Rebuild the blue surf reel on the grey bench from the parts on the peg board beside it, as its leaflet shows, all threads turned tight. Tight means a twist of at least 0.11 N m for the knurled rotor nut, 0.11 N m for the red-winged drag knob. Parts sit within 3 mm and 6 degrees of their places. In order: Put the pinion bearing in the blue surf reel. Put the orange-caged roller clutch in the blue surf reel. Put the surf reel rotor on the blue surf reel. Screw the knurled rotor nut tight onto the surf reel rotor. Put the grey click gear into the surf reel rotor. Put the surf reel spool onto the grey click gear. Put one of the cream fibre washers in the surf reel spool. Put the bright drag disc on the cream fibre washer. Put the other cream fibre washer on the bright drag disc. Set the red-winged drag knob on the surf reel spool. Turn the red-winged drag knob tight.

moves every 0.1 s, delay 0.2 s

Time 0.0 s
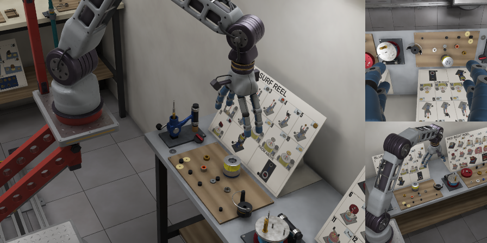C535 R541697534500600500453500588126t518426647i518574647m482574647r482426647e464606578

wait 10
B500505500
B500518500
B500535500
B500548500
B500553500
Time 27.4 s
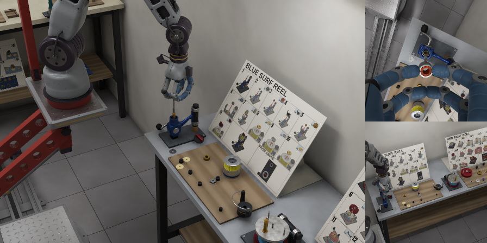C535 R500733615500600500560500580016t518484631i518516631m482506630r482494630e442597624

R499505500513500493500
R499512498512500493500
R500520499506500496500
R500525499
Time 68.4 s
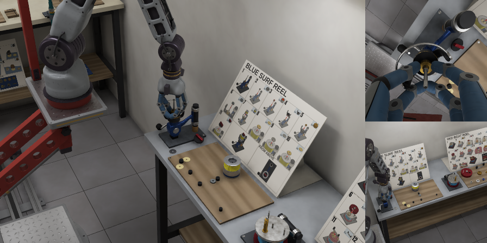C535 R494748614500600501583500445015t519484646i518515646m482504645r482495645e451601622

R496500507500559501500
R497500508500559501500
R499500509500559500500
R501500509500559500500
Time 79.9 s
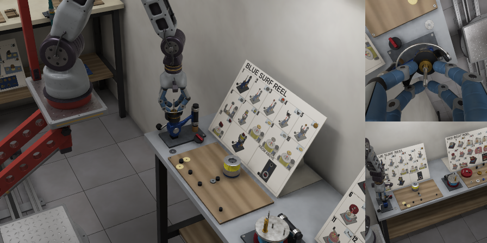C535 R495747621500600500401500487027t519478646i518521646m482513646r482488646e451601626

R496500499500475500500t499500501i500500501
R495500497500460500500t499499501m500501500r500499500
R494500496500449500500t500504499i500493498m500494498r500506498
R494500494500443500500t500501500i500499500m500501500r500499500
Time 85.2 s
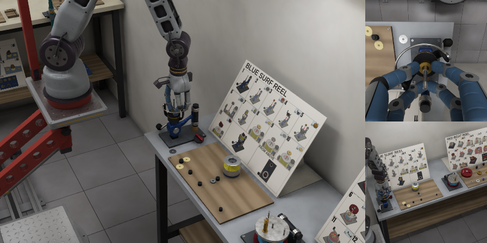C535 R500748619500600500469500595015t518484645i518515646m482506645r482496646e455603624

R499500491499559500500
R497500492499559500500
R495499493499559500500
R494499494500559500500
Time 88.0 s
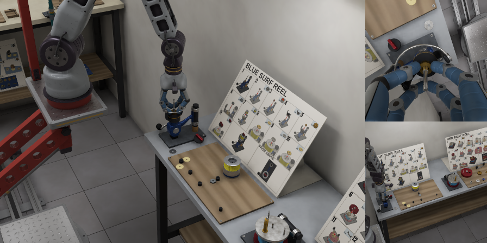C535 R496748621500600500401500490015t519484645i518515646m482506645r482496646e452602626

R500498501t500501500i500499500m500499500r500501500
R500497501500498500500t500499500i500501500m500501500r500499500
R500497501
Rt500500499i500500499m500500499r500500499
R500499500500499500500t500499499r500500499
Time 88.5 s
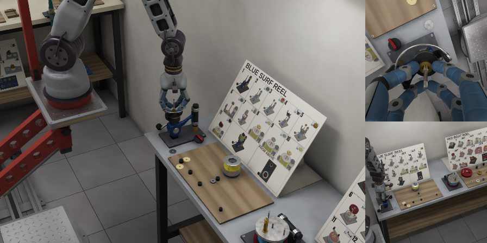C535 R496747621500600500401500488019t519482646i518518647m482508646r482494646e452602626

Rt500495500i500503500m500504500r500496500
R499500500500499500500t500494501i500505500m500508501r500492501
Ri500504500m500511501r500489501
R499500500500497500500t500497501i500501500r500489500
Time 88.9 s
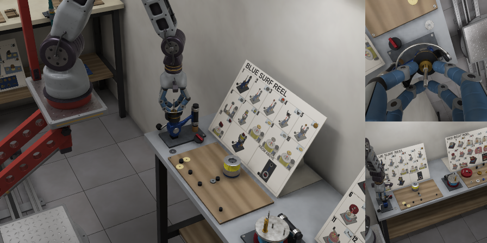C535 R496747621500600500401500487024t519479645i518519646m482510646r482492646e451601626

R499500500500488500500t500497501i500499500
R497500499500475500500
R495500497500460500500t500502500m500501500
R494500496500448500500t500503499i500497499m500497499r500503499
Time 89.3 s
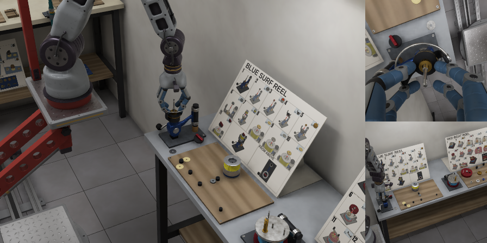C535 R495747621500600500404500471029t519476647i518521646m482520647r482480646e451601626

R494500495500442500500t500507498i500491497m500491497r500510497
R495500493500441500500t500510497i500485495m500485494r500516495
R496500492500441500500t500499501i500503501m500504501r500496501
R498500492500441500500t500497502r500491503
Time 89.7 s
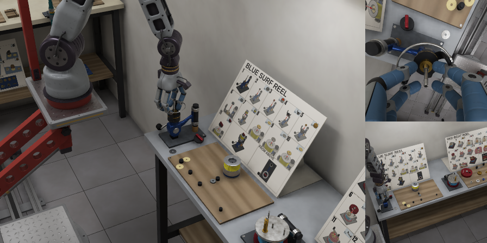C535 R492747619500600500451500413016t519483645i518515644m482512644r482489644e450601625

R500501492500441500500t500496502i500508503
R501501491500441500500
R503500492500441500500i500501500
R505500493500441501500
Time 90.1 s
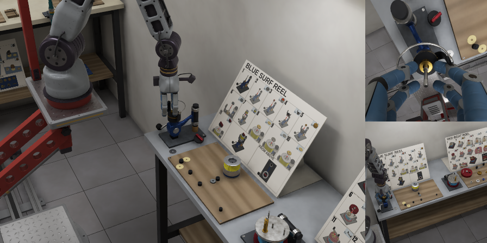C535 R492747616501600500530500405026t519479647i518521647m482520646r482480646e449601623

R506500494500441501500i500499500
R507500495500441500500
R508500497500441499500
R509500499500441500500
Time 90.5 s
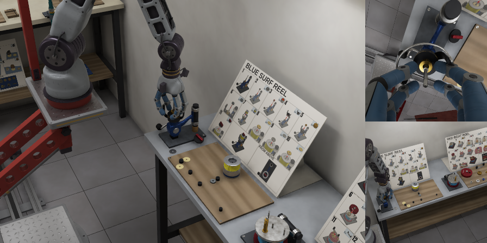C535 R494747613500600500590500457026t519479647i518521647m482520647r482480647e451601622

R509500500500441500500
R508500502500441500500
R507500504500441500500
R507500506500441500500
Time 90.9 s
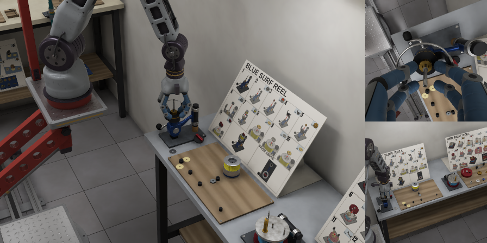C535 R498747613500600500593500537025t519479647i518521647m482520647r482480647e452602622

R506500507500441500500
R504500507500441500500
R502500508500441500500
R501500508500441500500
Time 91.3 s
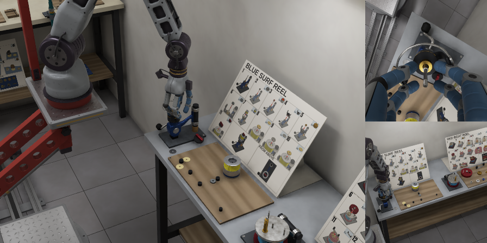C535 R500747616500600500536500593025t519479647i518521647m482520647r482480647e454603623

R499500509500441500500
R497500508500441500500
R495500507501441500500
R495500506501443500500
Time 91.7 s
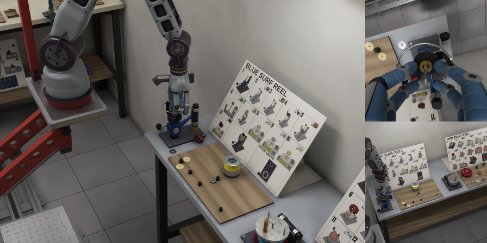C535 R500747619500600500456500590025t519479647i518521647m482520647r482480647e453603625

R495501505500454500500
R496502503500468500500
R498502501500484500500
hold
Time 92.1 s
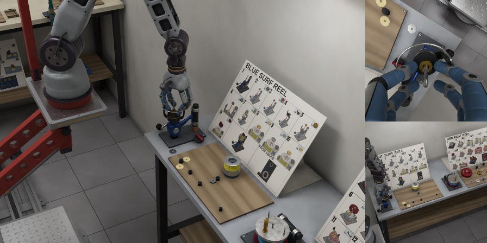C535 R498747621500600500410500544025t519479647i518521647m482520647r482480647e453602626

hold
R500501500t500502500i500498500m500498500r500502500
Rt500506500i500495500m500495500r500505500
Ri500495500
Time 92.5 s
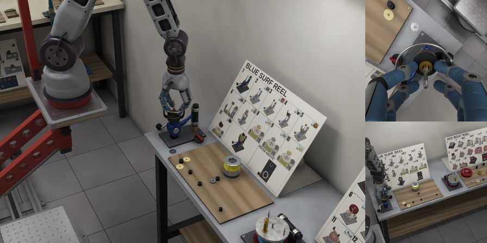C535 R498748621500600500408500540025t519480647i518520647m482520647r482480647e453602626

R500501500500501500500t500503500i500495500m500495500r500505500
Rt500500499i500499499m500495500r500505500
R500501500500501500500m500495500r500505500
Rm500495500r500505500
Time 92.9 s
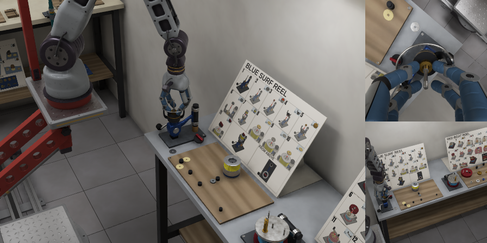C535 R498748621500600500409500541019t519482647i518517647m482514647r482486647e453602626

R500501500500501500500m500495500r500505500
Ri500501500m500495500r500505500
R500501500500503500500m500495500r500505500
R501500499500512500500t500505498i500494498m500493497r500507497
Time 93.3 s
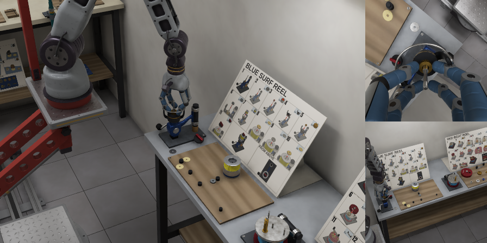C535 R498748621500600500409500542020t519482647i518518646m482508647r482492647e453602626

R503500498500524500500t500515494i500479492m500480489r500520489
R504501496500538500500t500524489i500467483m500469479r500531479
R505500495500548500500t500526487i500465480m500467476r500533476
R505500494500553500500t500521490i500472486m500474483r500526483
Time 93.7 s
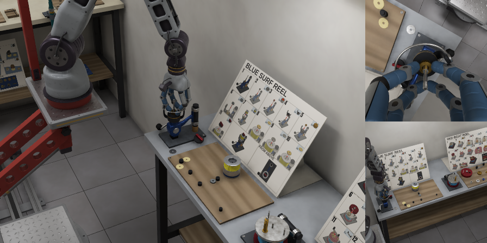C535 R499748621500600500421500561016t519483646i518516646m482505646r482495646e454603626

R504500493500554500500m500473483r500527483
R502500492500554500500t500523489i500468483m500470481r500530481
R501500492500554500500t500526487i500465480m500467477r500533477
R499500492500553500500
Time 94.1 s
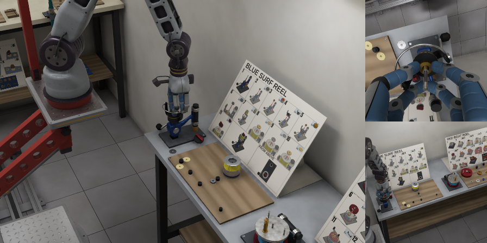C535 R500748618500600500491500600015t519484646i518515645m482505645r482495645e455603624

R498500493500553500500t500525487
R497500493500554500500
R495500493500554500500
R494500495500554500500t500523489i500468483m500470481r500530481
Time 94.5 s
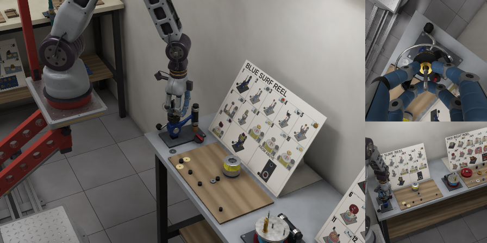C535 R500748615500600500554500584015t519484646i518515645m482505645r482495645e454603623

R493500496500553500500t500525487i500465480m500467477r500533477
R493500497500553500500
R492500498500554500500
R492500500500554500500
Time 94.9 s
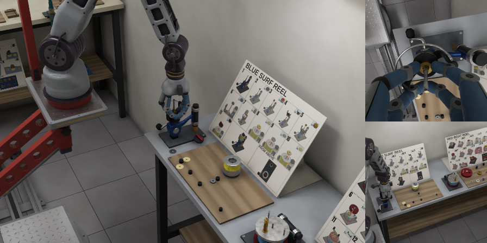C535 R497748613500600500599500516015t519485646i518515645m482505645r482495645e453603621

R492500501500552500500
R494500502500542500500
R495500502500531501500
R497500501500523501500
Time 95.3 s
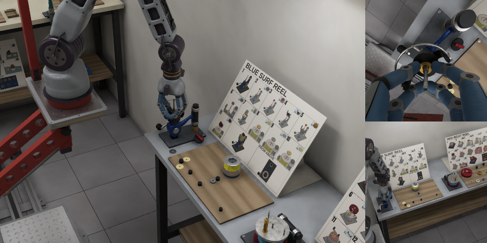C535 R494748614501600500586500449015t519484646i518515645m482505645r482495645e451602622

R497500501500520500500
R497500502500524500500
R497500503500528500500
R497500503500524500500
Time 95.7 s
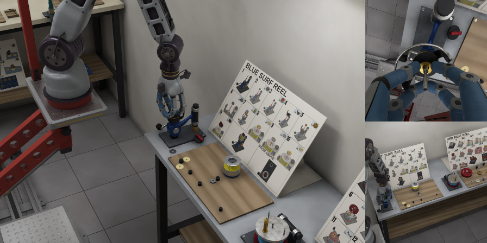C535 R493748614500600500569500428015t519484646i518515645m482505645r482495645e451602622

R498500502499517500500
R498500501500512500500
R498500501500511500500
R498500501500511500500
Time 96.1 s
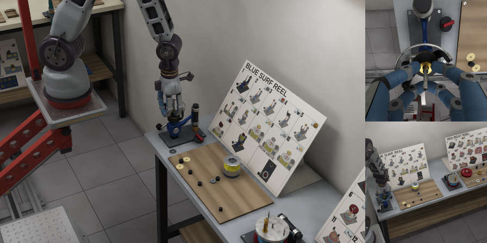C535 R492748615500600500542500409015t519484646i518515645m482505645r482495645e451601623

R499500501500511501500
R499500501500511501500
R499500501500511500500
R498500502500511500500
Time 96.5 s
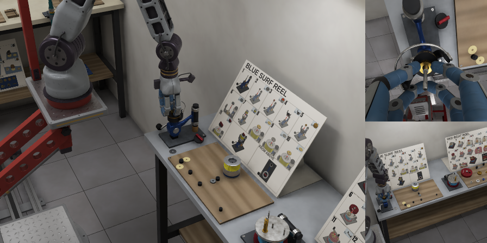C535 R492748616500600500527500404015t519484646i518515645m482505645r482495645e451601623

R499500502500511500500
R499500501500511500500
R499500501500512500500
R499500503500519500500
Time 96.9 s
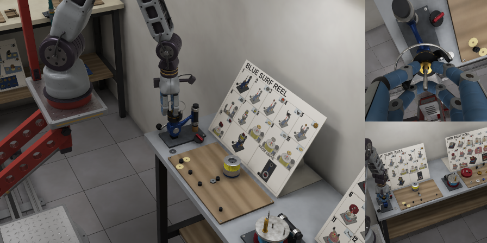C535 R492748617500600500512500401015t519484646i518515645m482505645r482495645e451601623

R499500504499526500500
R499500504499524500500
R499500502500517500500
R499500502500512500500
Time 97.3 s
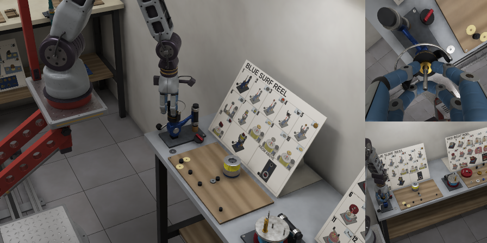C535 R492748618501600500482500402015t519484646i518515645m482505645r482495645e451601624

R499500502500511501500
R499500502500511501500
R500500502500511500500
R500500502500511500500
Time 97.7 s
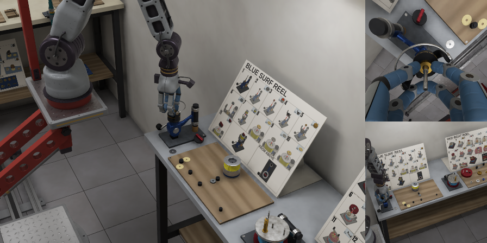C535 R492748619500600500466500406015t519484646i518515645m482505645r482495645e451601624

R500500500500498500500
hold
hold
hold
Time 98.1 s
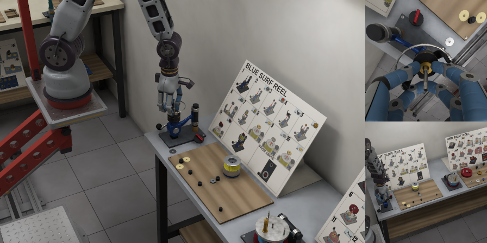C535 R492748619500600500463500407015t519484646i518515645m482505645r482495645e451601624

hold
R499500501500505500500t499521490i501470484m500472482r500528482
R499499502500510501500t499515494i501478490m500480489r500520489
R499499502500514501500t500512495i501482492m500484491r500517491
R500500502500515500500t500515494i501478490m500480489r500520489
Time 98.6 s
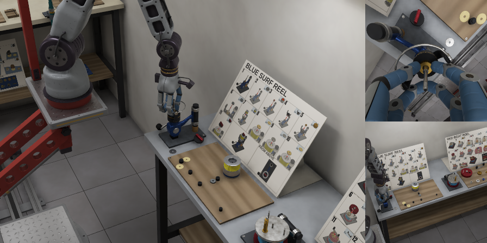C535 R492748619500600500460500409015t518484646i518515646m482505645r482495645e451601624

R500500503500516500500t501519492i501474488m500476486r500524486
R500500503500516500500t501521490i501471485m500473483r500527483
R501500502500514500500t501524488i500468482m500470480r500530480
R501500501500511500500t500526486i500464479m500467477r500533477
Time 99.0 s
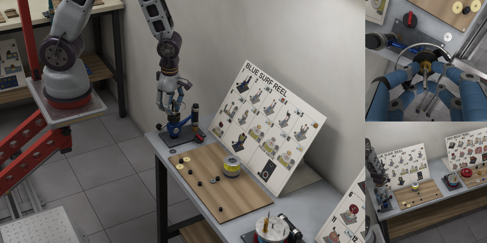C535 R493748620500600500440500420016t518484646i518516646m482505645r482495645e451601625

R500500501500507500500
R500500500
hold
hold
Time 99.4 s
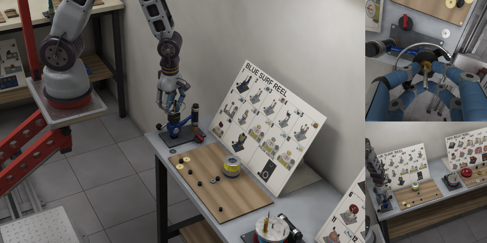C535 R493748620500600500432500427015t517484646i518515646m482505645r482496645e451601625

R500499500500506500500
R501499501500511500500
R501499501499514500500
R502499501499514500500
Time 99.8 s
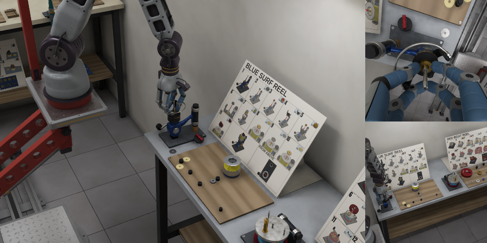C535 R493748620500600500427500432015t517484646i518515646m482505645r482496645e451601625

R501500500500510500500
hold
R500499500
Rt502526487i499465480
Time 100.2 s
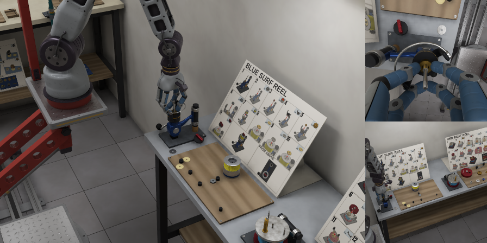C535 R493748621500600500419500442015t517484646i518515646m482505645r482496645e451601625

Ri499465480
R500500500500503500500i499465479
R501499500500507500500i498465479
R501499500500511500500i498465479
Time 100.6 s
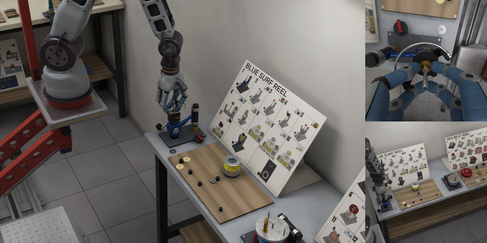C535 R493748621500600500418500442015t518484646i518515646m482505645r482496645e451601625

R502499500500512500500i498465479
R501500500499509500500i498465479
R501500500499505500500i498465479
Ri498465479
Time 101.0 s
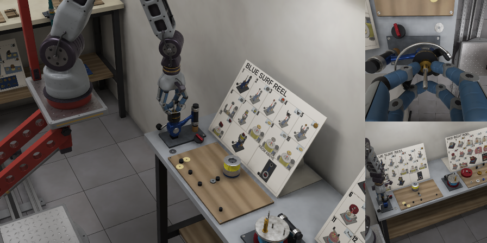C535 R494748621500600500412500453015t518484646i518515646m482505645r482496645e451601626

Ri498465479
Ri498465479
R500499499t501520491i498472486m500474484r500525484
R500499499500501500500t500507498i499490497m500490496r500509496
Rt500499500i500500501m500500501r500500501
R500499500i500501500m500501500r500499500
R500498500
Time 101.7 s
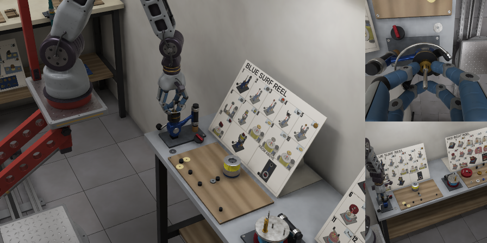C535 R494748621500600500411500455017t517483647i518516646m482506646r482495646e451601626

R500497500t500500499i500501499m500500499r500500499
R500497500t500498499i500502499m500502499r500498499
R500498500t501495500i500505500m500507500r500493500
Rm500511500r500489500
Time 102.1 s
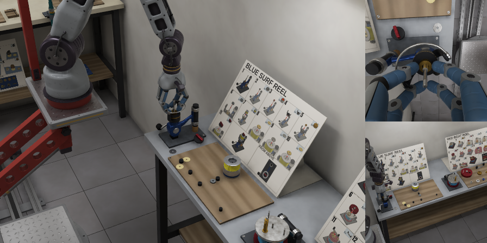C535 R494747621500600500410500456020t517481646i518517646m482508646r482493646e451601626

Rt501498500i500502500m500510501r500489501
Rt500499500m500507501
Ri500499501r500496501
R500500499500494500500i500501500
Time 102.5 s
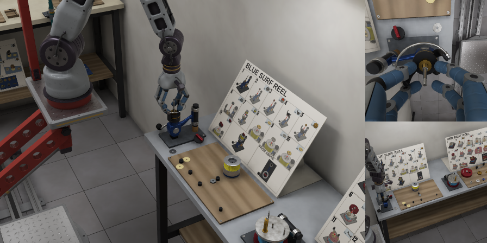C535 R494747621500600500410500456027t518478646i518521646m482518646r482482646e450601626

R498500499500484500500t500503500i500496499m500495499r500504499
R497500497501469500500t500505498i500492497m500492497r500508497
R495500495501456500500t500506498i500491497m500491497r500509497
R495500493500447500500t500499501i500502501m500505501r500496501
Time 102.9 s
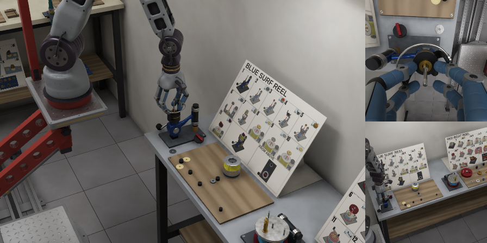C535 R493747621500600500422500437022t518480646i518518645m482516645r482484645e450601626

R496500493500444500500
R498500492500443500500
R499500492500443500500i500503501
R501500492500443500500
